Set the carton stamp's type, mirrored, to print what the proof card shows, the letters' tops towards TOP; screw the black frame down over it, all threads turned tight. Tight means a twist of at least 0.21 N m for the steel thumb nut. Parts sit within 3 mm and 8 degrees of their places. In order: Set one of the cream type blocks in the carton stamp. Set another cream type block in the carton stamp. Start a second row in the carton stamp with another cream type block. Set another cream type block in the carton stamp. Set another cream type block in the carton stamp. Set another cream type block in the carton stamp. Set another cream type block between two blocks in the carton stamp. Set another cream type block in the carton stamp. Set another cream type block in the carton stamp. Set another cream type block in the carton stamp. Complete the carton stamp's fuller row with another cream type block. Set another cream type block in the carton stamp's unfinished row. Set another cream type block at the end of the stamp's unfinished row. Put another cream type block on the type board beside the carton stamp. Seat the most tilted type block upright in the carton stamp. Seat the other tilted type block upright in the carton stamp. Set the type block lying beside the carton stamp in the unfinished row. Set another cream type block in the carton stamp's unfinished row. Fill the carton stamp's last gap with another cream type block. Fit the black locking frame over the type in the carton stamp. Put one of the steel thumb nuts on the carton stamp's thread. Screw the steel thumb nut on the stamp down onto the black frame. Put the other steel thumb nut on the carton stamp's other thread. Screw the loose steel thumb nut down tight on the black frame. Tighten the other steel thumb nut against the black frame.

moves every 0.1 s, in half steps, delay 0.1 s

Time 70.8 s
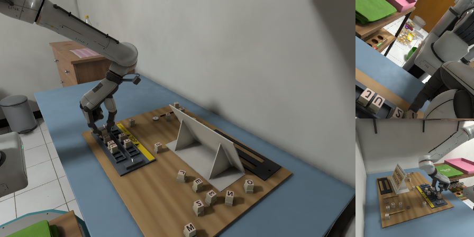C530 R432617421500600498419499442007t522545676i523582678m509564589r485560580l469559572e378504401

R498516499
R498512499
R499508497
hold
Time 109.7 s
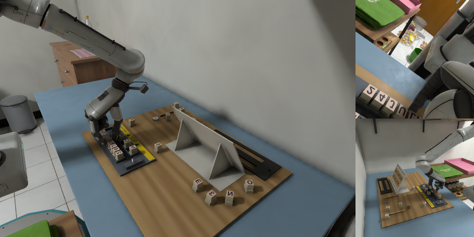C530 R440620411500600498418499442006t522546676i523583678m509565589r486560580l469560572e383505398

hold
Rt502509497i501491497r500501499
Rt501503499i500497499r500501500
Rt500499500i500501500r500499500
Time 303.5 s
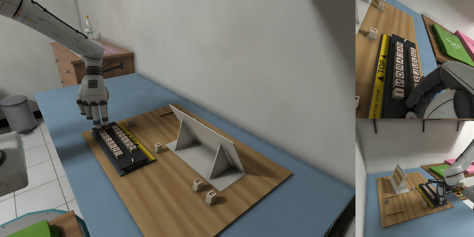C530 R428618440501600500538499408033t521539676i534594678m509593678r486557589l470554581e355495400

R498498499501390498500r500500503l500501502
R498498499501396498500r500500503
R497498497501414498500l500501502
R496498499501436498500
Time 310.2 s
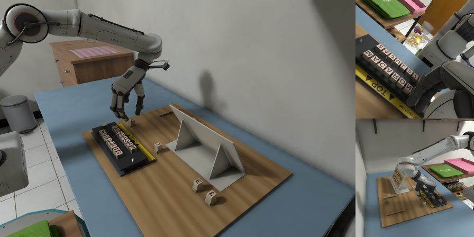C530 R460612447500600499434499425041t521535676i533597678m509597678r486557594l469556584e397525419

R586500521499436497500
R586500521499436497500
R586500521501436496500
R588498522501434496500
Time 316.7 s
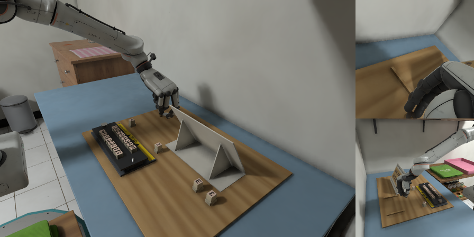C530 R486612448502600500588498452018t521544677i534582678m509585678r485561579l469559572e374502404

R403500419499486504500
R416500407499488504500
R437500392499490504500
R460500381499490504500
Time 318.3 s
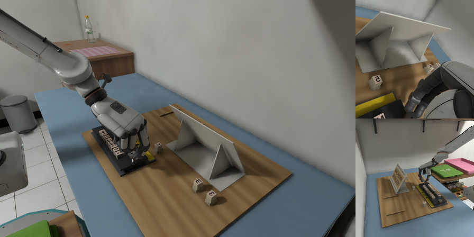C530 R467614386500600500595500468018t521544677i533583678m509585678r485561579l469559572e350492381

R500504500t501511497
R500508500
R501508498
R500508500
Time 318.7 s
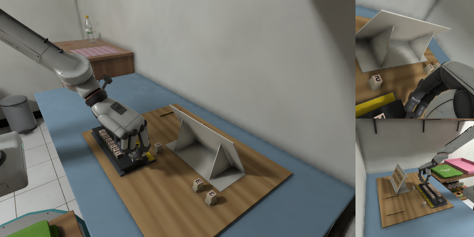C530 R468615386500600499595499468019t521544677i534583678m509585678r485561579l469559572e351492381

R498508499
R498506499500512500500
R498502499500526500500
R500500500500540500500
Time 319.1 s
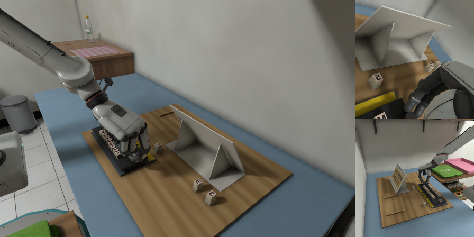C530 R468617386500600499593500462019t521544677i534583678m509585678r485561579l469559572e352492382

R503500499500552500500t502513497i499495498m500493497
R503502499500558500500t502515496i498494498m499492497
R500502500497560501500t502516496
R500502500497560501500
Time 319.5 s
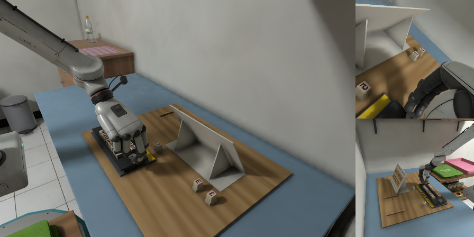C530 R468617386501600500570499429018t521544677i533582678m509584678r485561579l469559572e360494385

R500502500499560502500
R501502498499560502500
R501502498499558502500
R498502499499560502500
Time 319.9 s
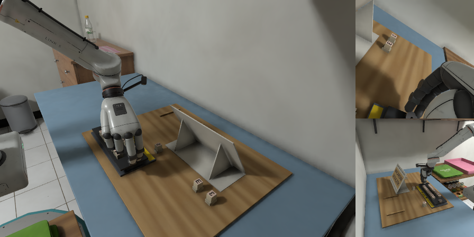C530 R468617385501600499532499405018t521544677i533582678m508584678r485561579l469559572e371498390

R499504497499562502500
R499504497502574501500
R499500497502590501500
R499500497501598503500
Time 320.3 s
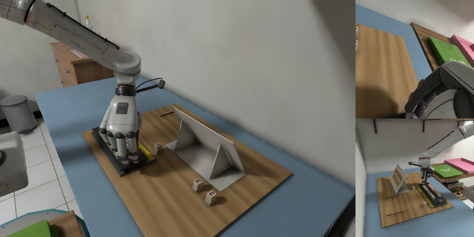C530 R468617385502600499478499402018t521544677i533582678m508585678r485561579l469559572e385505393

R499502497501602503500
R498502499502604501500
R498502499502604501500
R498502499502604501500
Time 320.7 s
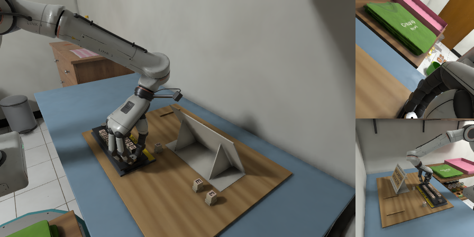C530 R468617385501600497416499446018t520545677i533583678m509585678r485561579l469559572e400516390

R498500499504604501500
R498500499504600500500
R498500499503594499500
R498500499503576499500
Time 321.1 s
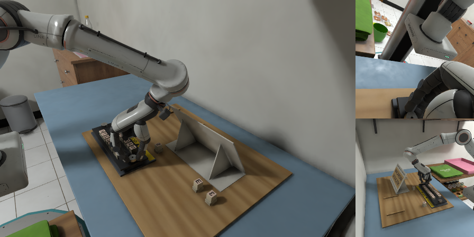C530 R467618385499600497402500520018t521545677i533583678m509585678r485561579l469559572e404519381

R498500499505562498500
R500500500503536497500
R500500500503514497500
hold
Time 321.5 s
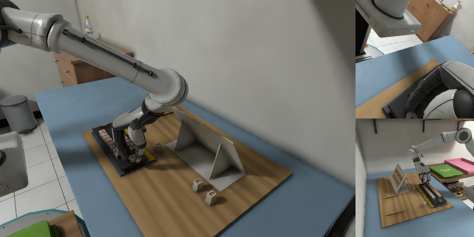C530 R467618385498600497416500555018t521545677i533583678m509585678r485561579l469559572e402517376

Rt501514496m500491496
Rt501512497m500492497
Rt500505499i500498499m500497499
R502500501501498498500t500499500i500501500m499500500
R502498501501480498500t500499500i500501500m500501500
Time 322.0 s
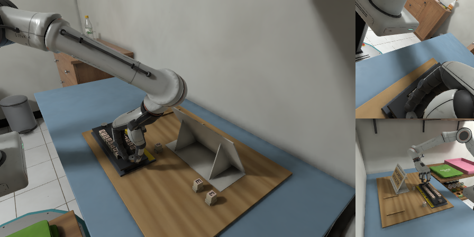C530 R467618385499600499417500555020t521544677i533584678m509586679r485561579l469559572e402517376

R502500501500458500500t500498500i500501500m500502500
R501500503500436500500t500498500i500502500m500502500
R502500501500418500500t500496500i499504500m500505500r500500501l500500501
R500498500500408500500t500496500i500508500m500506500r500499502l500500504
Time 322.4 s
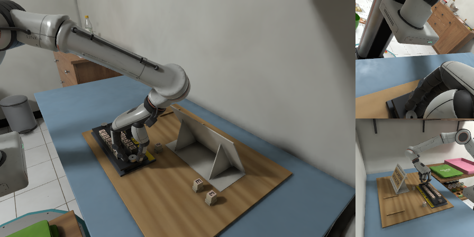C530 R467618385500600499401500513026t521542677i533588678m508589679r485561580l469559573e404519382

R499500502498400499500t500498500r500497509l500499505
R499498502498396499500i501504500r500498506l501497508
R499496502497396501500r501496506
R497496501497396501500i500499500r500498505l501499503
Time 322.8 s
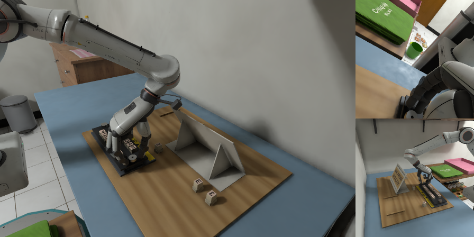C530 R468618385501600499419500441033t521539677i534594678m509594679r486558587l469556581e398514391

R497498501497394501500m500500499l501500502
R497498501498394499500r500500503l501500502
R499496502498396499500r500501502
R499496502500398500500r500501502l500499502
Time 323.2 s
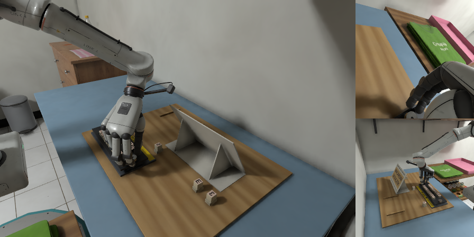C530 R468618385500600499486499401033t521539677i533593678m509594678r486556592l470556583e382503392

R497496501500402500500r500501502
R496498500499404497500
R496498500499408497500
R497498501501412498500
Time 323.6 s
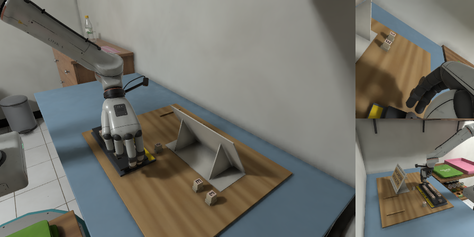C530 R468618385500600499555499417033t521539677i533593678m509594678r486557594l469555584e364495387

R497496501501416498500
R496496500501428498500l501500500
R496498500501442498500
R498498499501464498500
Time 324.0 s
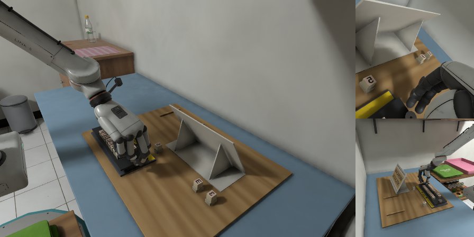C530 R467618386500600499590500457033t521539677i533593678m509594678r486557594l470556584e354493382

hold
hold
hold
R500500500500492500500t500505500i500495500m500496500
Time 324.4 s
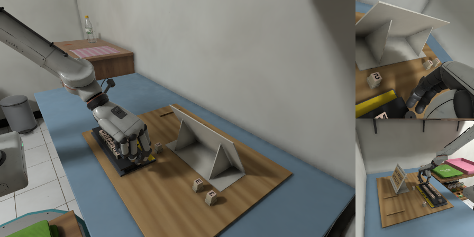C530 R467618386500600499593499463033t521539677i533593678m509594678r486557594l470556584e353493381

R499502502500488500500t500506500i500494500
R497502501500492500500i500494500m500496500
R498500499t501500499i500494499m500495500
Ri500494499
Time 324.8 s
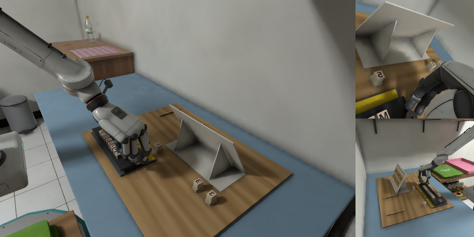C530 R467618386500600499595500468023t521543677i533586678m509589678r486557594l470556584e352492381

R500500500501502498500t500499500i500499500m500495500
R498500499502514501500m500495500
R498498499502532501500
R500500500500554500500t500503499i500497499m500499499
